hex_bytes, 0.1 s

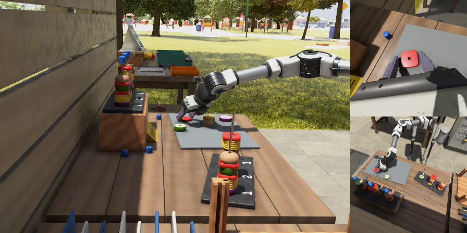R 54 375 1399, -43 71 56, 79 -1 61, 53. Base. Camera 403, 1 26 97, 100 -3 0

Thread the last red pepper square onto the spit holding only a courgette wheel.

800800800800800800A6E800800800
